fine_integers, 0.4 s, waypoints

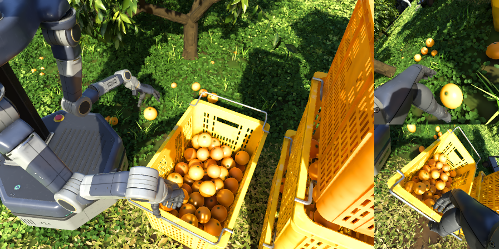R 501 -271 404, 0 -29 -96, 35 90 -27, 31, tips 15 24 124, 21 70 125, 4 70 125, -12 71 122, -28 73 109. L 292 459 139, 0 0 -100, -86 -50 0, 96, tips 15 12 123, 21 -106 124, 4 -106 125, -13 -107 122, -28 -104 102. Camera 587 -585 1139, -4 67 -74, 100 9 2
50081,-27147,40433,5368,30108,-4416,3109,1508,2386,12444,2100,7021,12515,408,6970,12515,-1243,7072,12175,-2755,7268,10896,29174,45949,13866,27223,-15616,-15,9600,1503,1197,12309,2111,-10565,12424,398,-10618,12530,-1256,-10690,12154,-2815,-10437,10222

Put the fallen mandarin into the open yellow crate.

50076,-27143,40354,5368,30115,-4417,3117,1505,2356,12448,2096,7075,12543,408,6963,12519,-1247,7097,12179,-2737,7261,10883,29265,46141,9807,27226,-15623,-23,9430,1505,373,12516,2109,-10121,12537,398,-10289,12528,-1256,-10190,12154,-2815,-10137,10422
